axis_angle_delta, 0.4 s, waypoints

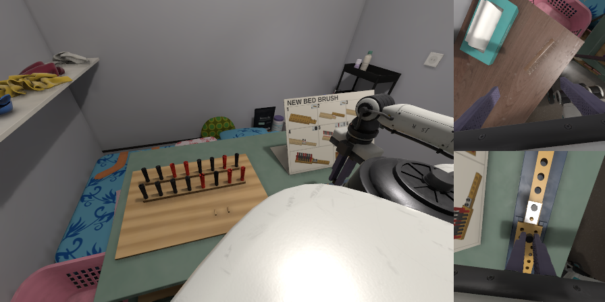R 70 -634 851, 1 1 -100, -79 61 0, 15. L 491 385 1043, 0 0 -100, 0 -100 0, 128. Base. Head -55 38. Camera 119 -71 1313, 45 -65 -62, -82 -57 0

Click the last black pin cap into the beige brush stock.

right position: -2.0 -2.5 -2.0; rotation: -0.20 0.21 -0.96 3.2; gripper: 0.0
left position: 0.1 -0.1 0.0; rotation: 0.56 -0.74 -0.38 0.1
base: -0.1 0.0 0.0
head: 0.4 0.0
